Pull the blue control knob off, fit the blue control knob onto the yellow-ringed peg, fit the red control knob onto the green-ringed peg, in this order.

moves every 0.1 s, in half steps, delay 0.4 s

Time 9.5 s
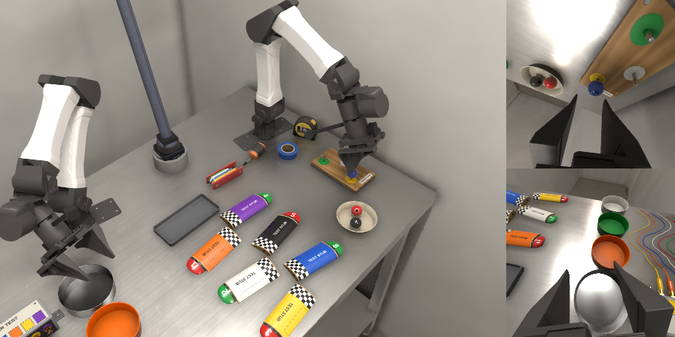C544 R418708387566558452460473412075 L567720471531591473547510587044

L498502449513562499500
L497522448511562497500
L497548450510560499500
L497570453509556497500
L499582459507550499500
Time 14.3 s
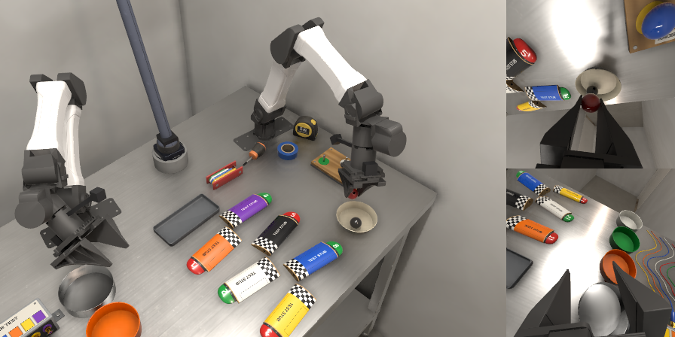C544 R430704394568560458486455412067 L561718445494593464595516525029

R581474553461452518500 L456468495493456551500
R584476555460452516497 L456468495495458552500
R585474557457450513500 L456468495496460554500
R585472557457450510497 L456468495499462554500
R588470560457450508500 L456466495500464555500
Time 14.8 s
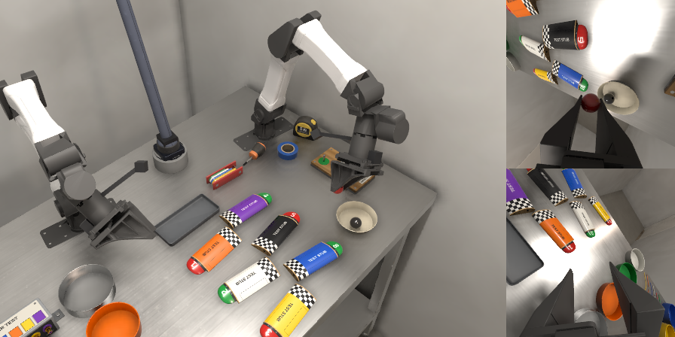C544 R448698406571562467525434429062 L550712443477583449565552556029

R591470560457450505497 L453466495502468557500
R594470563455450502500 L451466495504470559500
R595470561455450499496 L451468495507472560500
R598470564455450496500 L452468496509474561500
R601470564458452494500 L453466498510478562500
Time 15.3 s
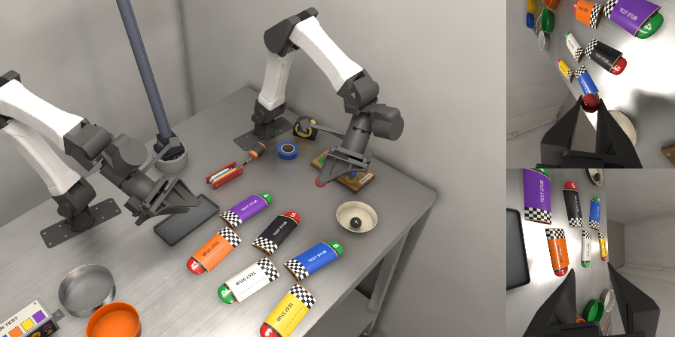C544 R469692420577559476553420473053 L539704442460567438514571569029

R598476561462456492500 L453466498513482562500
R592484553469462491497 L455466499514484561500
R581496538477472494500 L458470499514486555500
R566506525485482495500 L466474499513490548500
R546510514 L475478499509494536500
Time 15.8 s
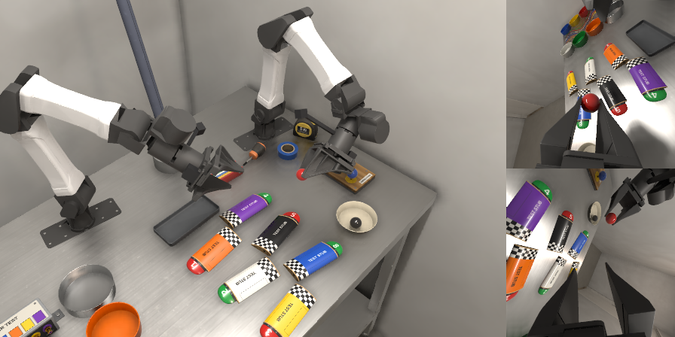C544 R493684435586550490551418527049 L528697441444547432462559572029

R531510506 L482484498505498526500
R518504502 L489490500503500514500
hold
hold
hold
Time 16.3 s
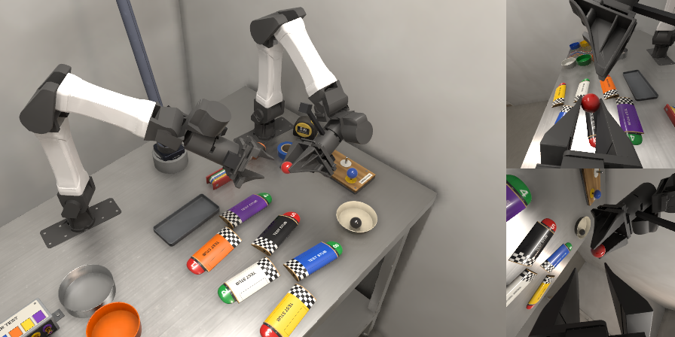C544 R509685442589545498541421546046 L520692440435531430437530572029

R507498507
R514498514500500500497
R527500519
R535500522
R538504516
R535506511
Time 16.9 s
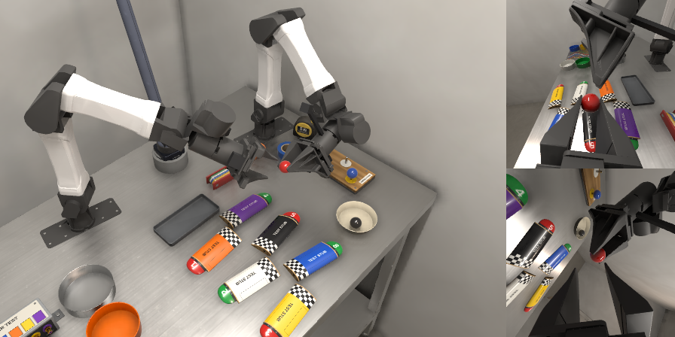C544 R511685443589545498541421546046 L519691440434529431436527572029

R527506505
R518504502
R510502502500500497500
hold
hold
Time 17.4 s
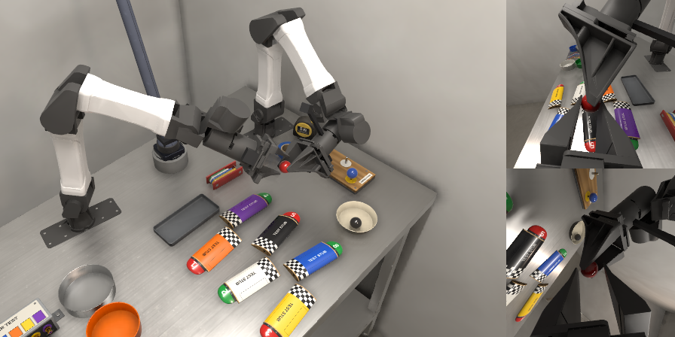C544 R519686446589545498541421546043 L519691440434529431436527572029

hold
R500508497
R499512496
R497514497
R499510496
hold
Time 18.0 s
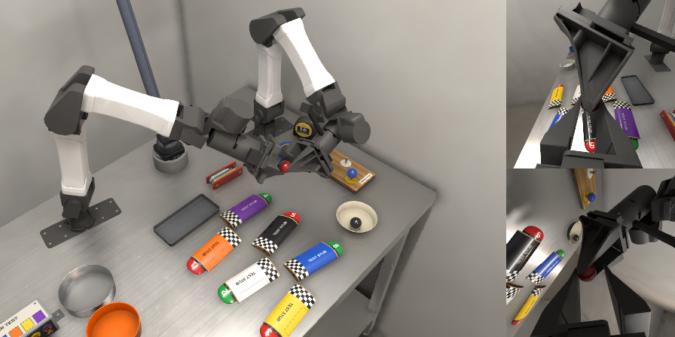C544 R520686447590544498540421546043 L519691440434529431436527572029

hold
R500502497
hold
hold
R500500497
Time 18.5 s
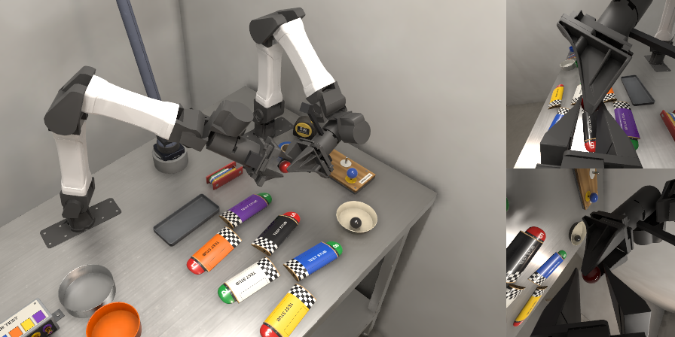C544 R520688446590544498540421546043 L519691440434529431436527572029

R501496496500498500460
R501496496500500500460
R501496499500500500460
hold
hold
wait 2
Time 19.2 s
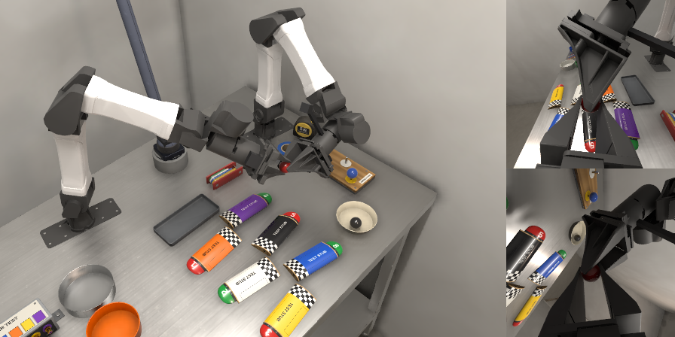C544 R520688445590544498540421546029 L519691440434529431436527572029

hold
L497496503499500501513
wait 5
R496498499 L507494504
R489498500 L517492512
R484498504499498501500 L524488519499500499500
R483496505497496503500 L529484525497500494500
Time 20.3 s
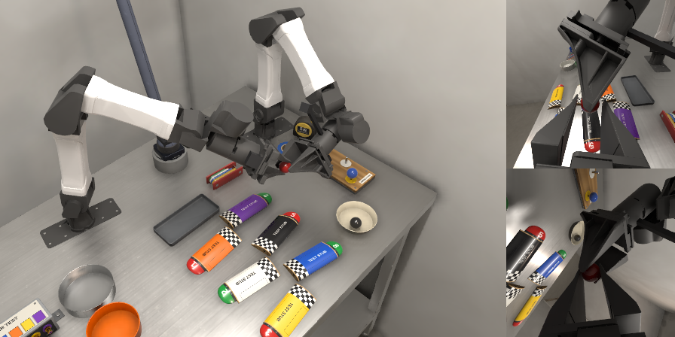C544 R520688445590544498540421546029 L519691440434528431436527572042

R488498511493494504500 L532478522495504483500
R493508518487490510500 L531472515491508470500
R494518528480484514500 L525466503488512456500
R497524534477478517500 L519462493484514446500
R496534537474476519500 L519458488481514437500
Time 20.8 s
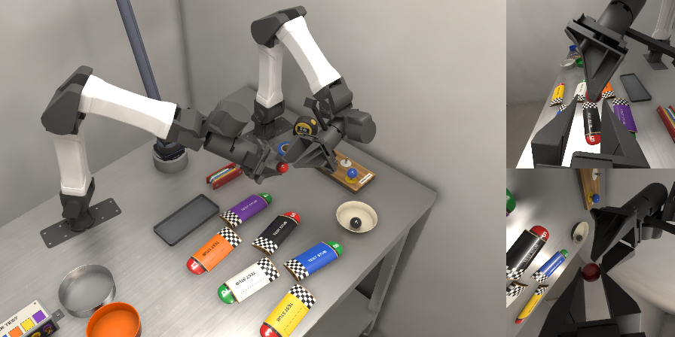C544 R518688446589546499541422548029 L523689444435529430436528572042

R498540538473474521500 L520454486481514435500
R495542538471472522500 L522450485480514433500
R495540538474470522500 L522450485479514435500
R495538538474470522500 L522450482479512435500
R496540537474470519500 L522448482480512433503
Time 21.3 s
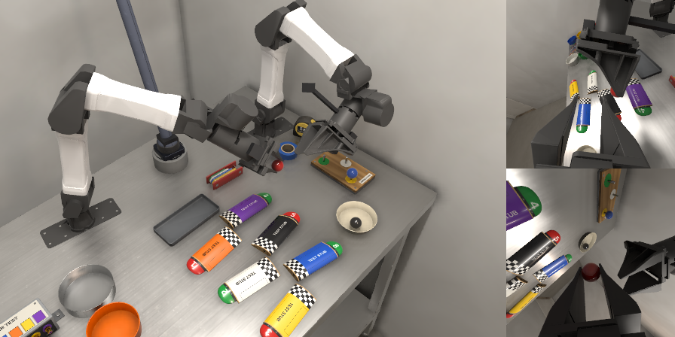C544 R516693452582557503541436565029 L529681444442546432460557572042

R495540538474470519500 L523446481480510433500
R495540538474468519500 L524446482479508432500
R496538537474468519500 L524444482479508435500
R496540537477468519500 L524442482480506433500
R496540537477468519500 L526440481480504433500
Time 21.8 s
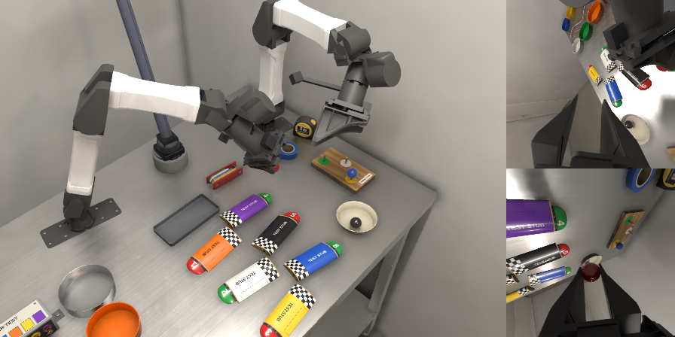C544 R514704462569572507532461586029 L534670440465560428506578563045

R495540535477466519500 L524440482480502433500
R495540535477466519500 L527442482480500433500
R494540534478466518500 L526444481480496433500
R495540530481470515500 L527440479480494436500
R497542523487476512500 L526438481480490436500
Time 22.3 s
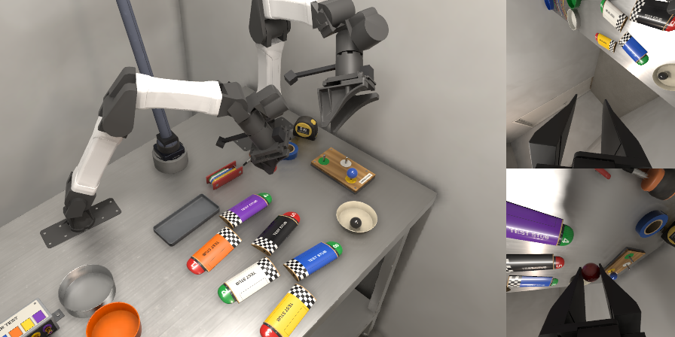C544 R513713471554584508511484598029 L541657435495560420553570549045

R497544514491484508500 L526440484481488440500
R498544507494492506500 L523448486485488447500
R500536503 L519458488489490460500
R501526501 L511470492491492473500
R499516501 L506484497495496486500
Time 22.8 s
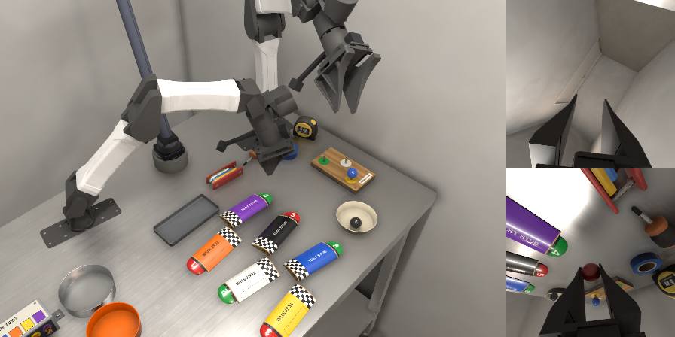C544 R512723478540591506486499599029 L548643430527539412582538542045

hold
hold
L499496501
hold
R499512501
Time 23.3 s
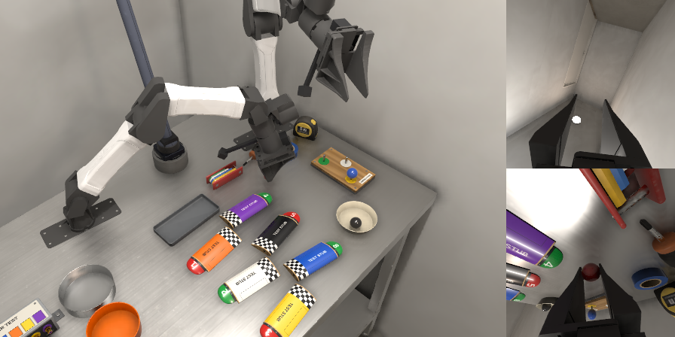C544 R512730479538592506483501598029 L552635427543521412587516546045

R499520501
R499524501
R499526501
R500526503
R500532503
R499538501
R499544501
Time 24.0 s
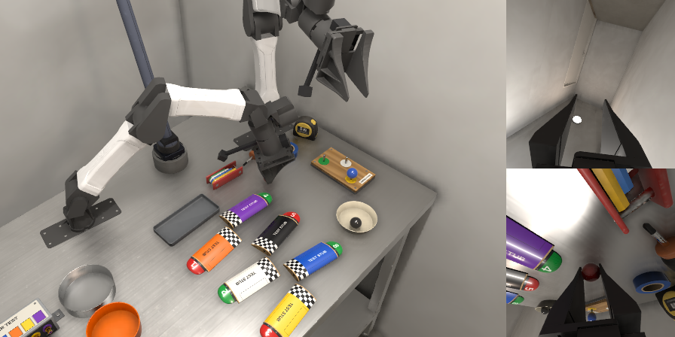C544 R512732479538592506483501598029 L552635427543521412587516546045

hold
R497544503499498504500
hold
R490544498
R490542498
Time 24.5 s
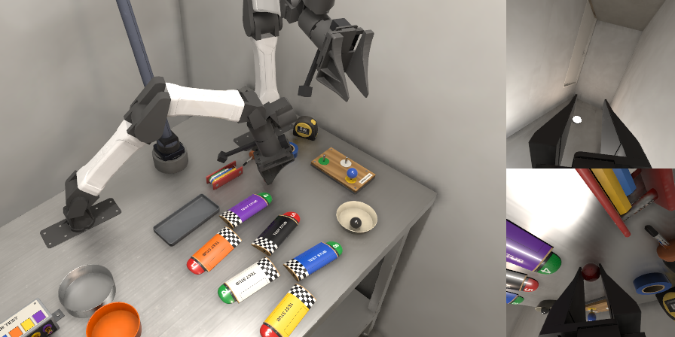C544 R512733479540592506483501598029 L552635427543521412587516546045

R493524504499498504500
R497508503499500501500
R499504501
R499506501500500500515
hold
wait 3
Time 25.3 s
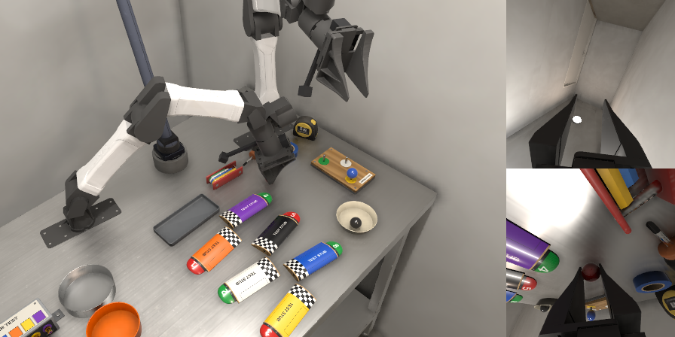C544 R513732480541591506483502598029 L552635427543521412587516546045

hold
R497488506
R493474504501500499500
R483464491501502499500 L496502504500500500500
R472458471500508497500 L490508510503502503500
R458454454500512497500 L484526518508504506500
R446452432501518496503 L474546528513506507500
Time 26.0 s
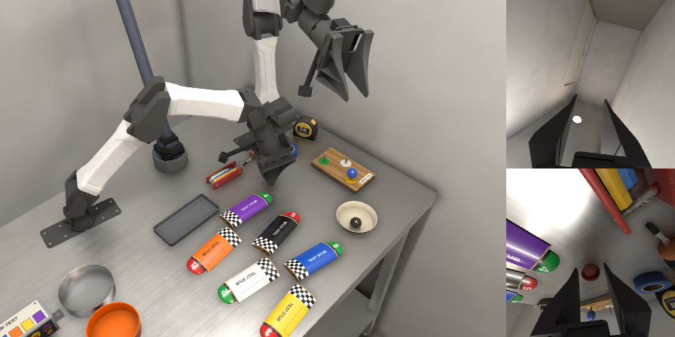C544 R512732480541591506483502598044 L552635427543521412587516546045

R432456412501524496500 L461572540520508512500
R421462401501526496500 L455590551528508515500
R416468398501526496500 L452602557532508516500
R414470396500526497500 L451606558532508516500
R413470398500526497500 L449608560532508516500
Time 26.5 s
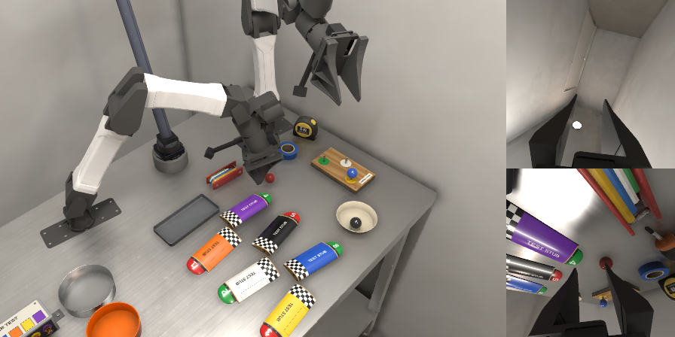C544 R503722469543590502492501600047 L548641431539528412588516545045

R411470399501526499500 L448606558532508513500
R411470399501526499500 L448608561534508512500
R416468398500526497503 L448608564535506511500
R416468398500526497500 L449608565535506511500
R416470401500526497500 L452606563534506509500
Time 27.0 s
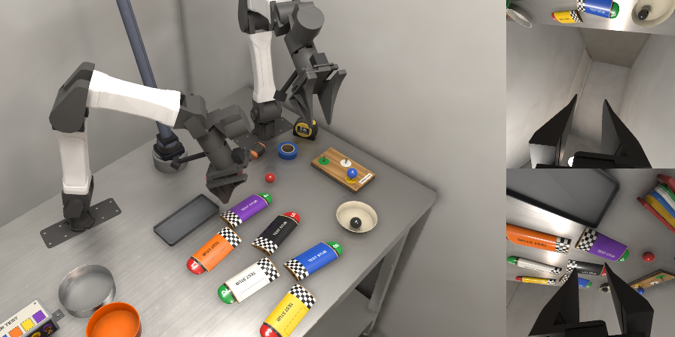C544 R483713443546589493515501599047 L536666445528555421589516543045

R417470405500524497500 L452608563535506508500
R425472416500522497500 L452606563537506506500
R443474432500518497500 L451608564535506505500
R461478451499514496500 L452610563535506505500
R479484473 L454602558534506503500
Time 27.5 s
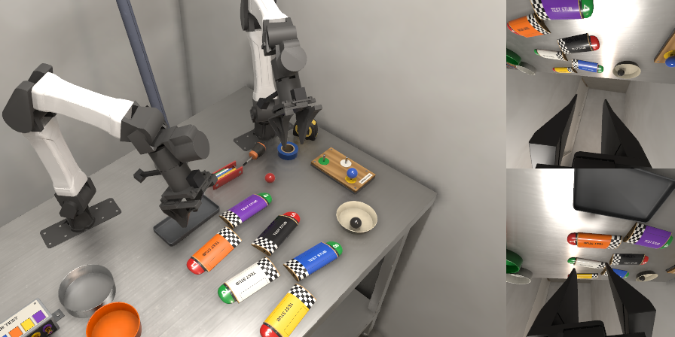C544 R463705417545587482537500593050 L524692460518577439590511541045

L461586552528504501500
L471564539520502500500
R500496500500500500500 L481544527514502500500
L490524513508500500500
hold
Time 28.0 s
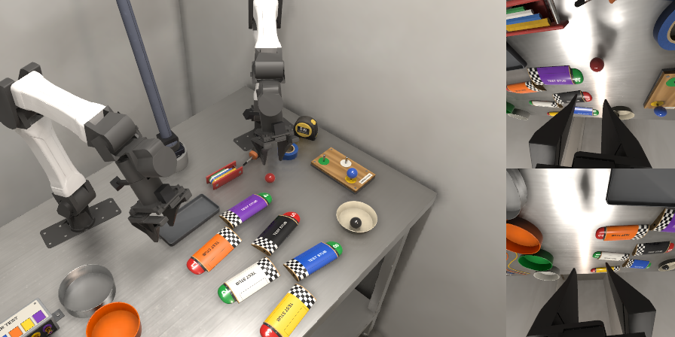C544 R453701404545586476548500588050 L513718474512592463593503538045

hold
L500502503
hold
L501504501
L504508499
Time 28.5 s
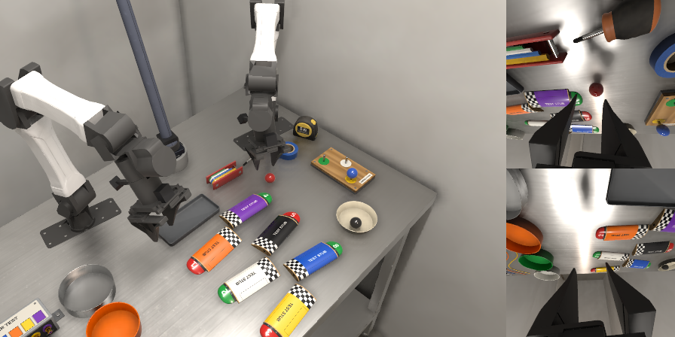C544 R452700404545586476548500588050 L509725479511595471593500537045

L507516499500500500500
L514530497
L517540495
L516540493
L509536492
L506528494
L503518497
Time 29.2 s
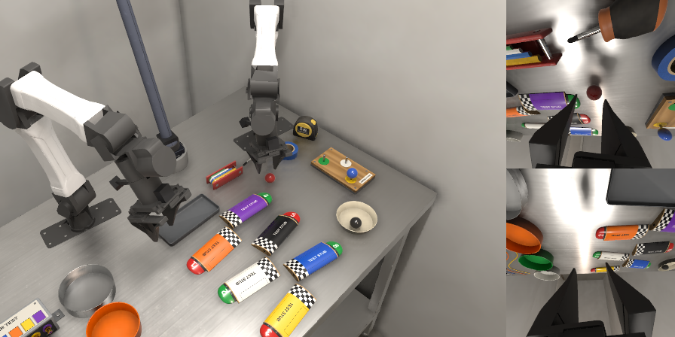C544 R452700404545586476548500588050 L511729478512595471593500537045

R500498500 L501510499
hold
hold
hold
L499502501501502501460
